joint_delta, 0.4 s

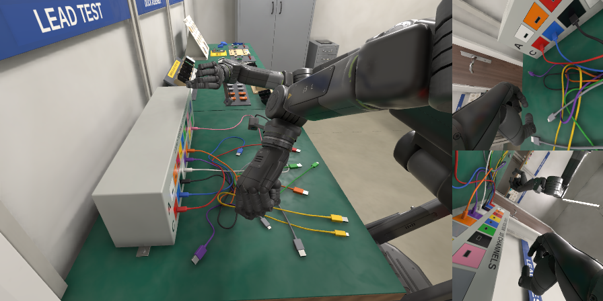R joints 51 39 -28 77 137 -49 -157, 659 -195 206, 90 44 2, -43 87 23, 10, tips 17 29 107, 17 65 108, 6 43 74, -10 40 66, -21 40 60. L joints 116 16 -125 101 77 -91 106, 490 157 55, -21 35 -91, -85 -52 0, 5, tips 18 -32 107, 18 -61 107, 6 -44 75, -10 -40 66, -21 -39 60. Torso joints 221. Base. Camera 570 471 431, -2 -83 -56, -100 4 -2

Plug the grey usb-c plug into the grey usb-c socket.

R502499495505495507504501t500500500i500500500m500500500r500500499l500500500 L501507498504497502498499t500501500i500500500m500500500r500500500l500500500 B499458498
